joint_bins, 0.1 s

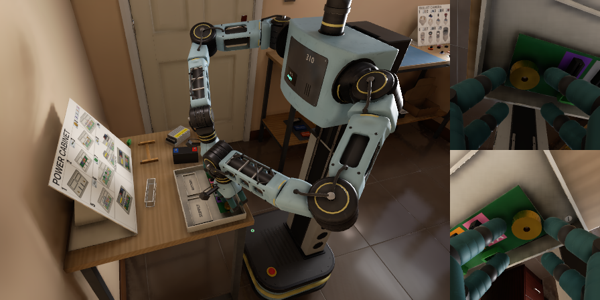R joints 87 22 -119 99 98 -56 -166, 368 -34 42, -20 14 -97, -55 -83 0, 31, tips 18 -24 131, 19 24 131, -19 23 131, -19 -23 131. L joints 52 41 -77 104 73 -87 167, 367 124 42, -23 -7 -97, 28 -96 0, 32, tips 19 24 131, 19 -24 131, -19 -23 131, -19 23 131. Torso joints 767. Base. Camera 582 660 733, -25 -73 -64, -95 31 2

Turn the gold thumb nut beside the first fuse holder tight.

128 128 128 128 128 128 128 71 128 128 128 128 128 128 128 128 128 128 128 128 128 128 128 128 128 128 128 73 128 128 128 128 128 128 128 128 128 128 128 128 128 128 128 128
